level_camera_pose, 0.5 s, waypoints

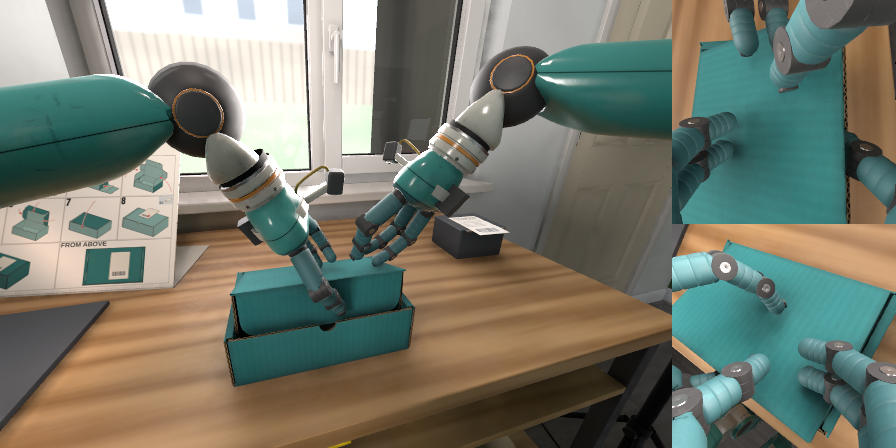R 44 155 313, -56 82 10, 65 36 67, 20, tips 0 -19 145, 12 18 146, -12 18 146. L -10 187 297, 44 85 28, 23 19 -95, 73, tips 0 46 146, 12 -42 147, -12 -46 146. Base. Head 0 20. Camera 1071, 0 35 94, 100 0 0
R511539328444582510565536567020t500500500i500500500m500500500 L497547324544585528523519405073t500500500i500500500m500500500 B500500500 E500500

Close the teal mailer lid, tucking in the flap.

R511542327444582509565537567020i500499500m500501501 L498547323545586525524516404054t500493500i500505500m500505500
